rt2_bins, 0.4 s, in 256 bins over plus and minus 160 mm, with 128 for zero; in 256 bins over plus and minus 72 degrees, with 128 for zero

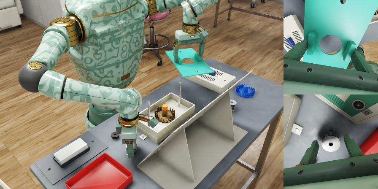R 505 -290 829, 0 1 -100, 70 -72 -1, 62. L 439 116 1005, 1 -1 -100, -52 -85 0, 99. Base. Camera 1017 -725 1536, -59 57 -58, 71 70 -3

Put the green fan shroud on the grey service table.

0 128 128 128 128 128 128 111 123 152 55 127 128 167 48 128 128 128
